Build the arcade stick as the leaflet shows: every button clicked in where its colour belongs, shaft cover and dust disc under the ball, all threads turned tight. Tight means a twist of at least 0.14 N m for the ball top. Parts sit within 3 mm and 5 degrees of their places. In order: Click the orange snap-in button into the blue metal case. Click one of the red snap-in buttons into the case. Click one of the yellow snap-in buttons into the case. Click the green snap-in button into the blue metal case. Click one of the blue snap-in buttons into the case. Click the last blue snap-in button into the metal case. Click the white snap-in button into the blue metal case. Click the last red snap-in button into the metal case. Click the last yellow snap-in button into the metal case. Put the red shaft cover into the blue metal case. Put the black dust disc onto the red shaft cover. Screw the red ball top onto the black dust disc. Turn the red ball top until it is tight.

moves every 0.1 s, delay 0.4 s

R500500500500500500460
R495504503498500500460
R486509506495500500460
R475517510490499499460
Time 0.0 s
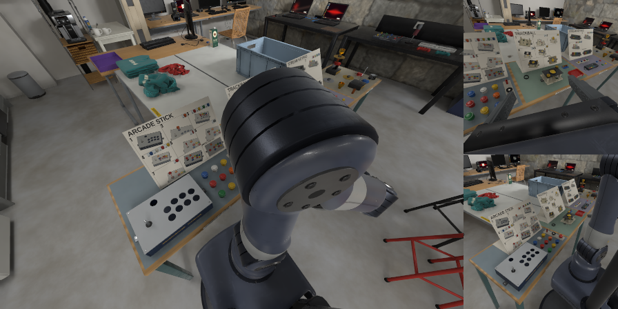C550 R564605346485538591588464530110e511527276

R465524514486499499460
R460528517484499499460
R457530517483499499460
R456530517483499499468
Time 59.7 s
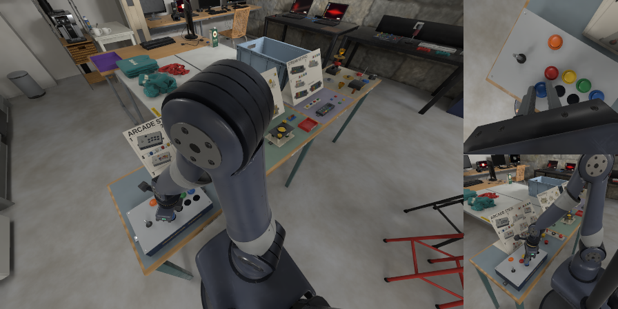C550 R439657309470596501503500600023e497530288

R501505500
R500505500
R500505500
R501505500
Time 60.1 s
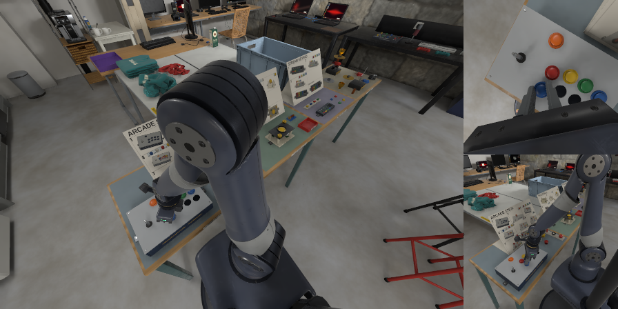C550 R439659309470596501503500600023e496530289

R501505500
R501505500
R501505500
R501505500
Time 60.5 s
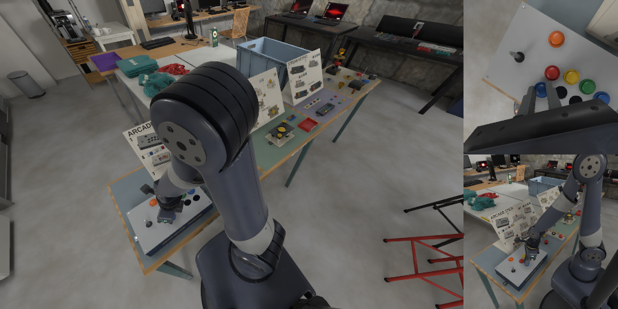C550 R439661309470596501503500600023e493531290

R501504500
R501506500
R501508500
R500500500500500500500
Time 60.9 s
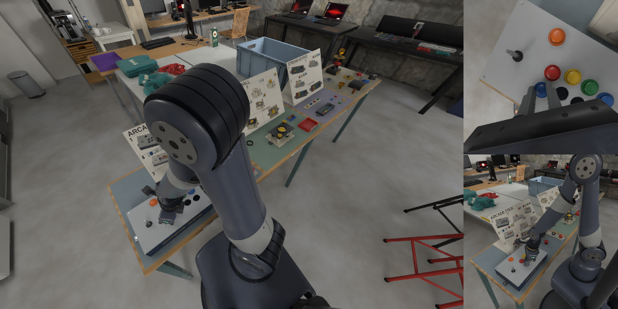C550 R439663309470595501503500600023e491532292

hold
hold
hold
hold
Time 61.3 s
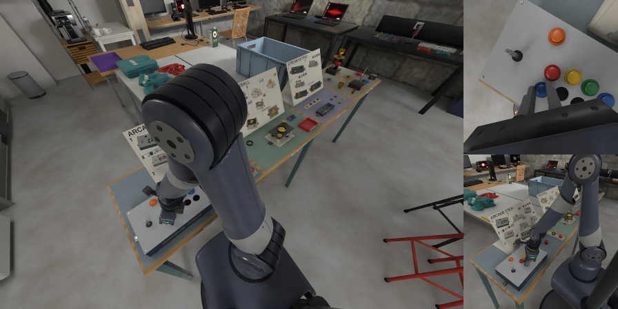C550 R439664309470595501503500600023e490532292

hold
R500500500500500500510
R500500500500500500505
hold
R501494500
R502486502
R507483512500504501500
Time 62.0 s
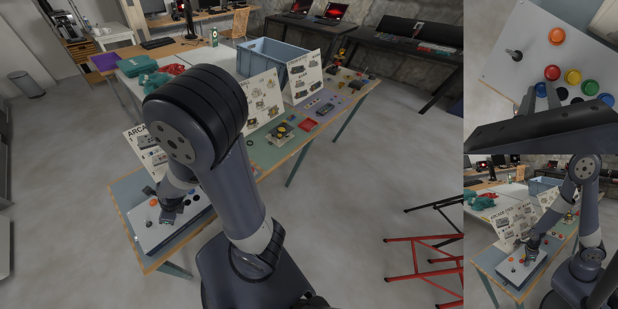C550 R439664309470595501503500600029e490532292

R515486525500509501500
R521492537500513500500
R524497543500515500500
R525500545501516500500
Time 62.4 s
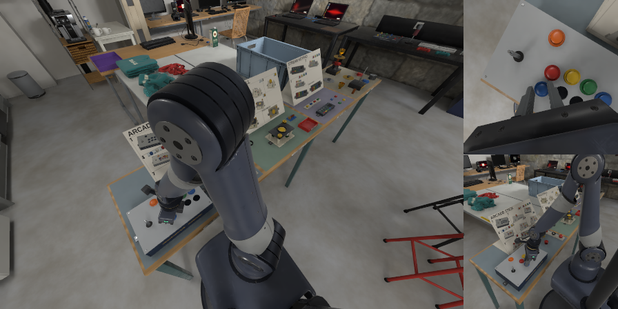C550 R440660309470595501503500600028e496531290

R526500546501516500500
R527500546501516500500
R527500546501516501500
R526500545501516501500
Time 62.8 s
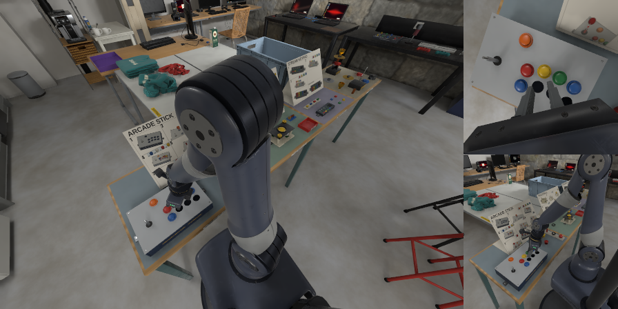C550 R447657323470595506520500598028e500530292

R526501546501516500500
R526501546501516500500
R526500545501516500500
R525503543501515500500
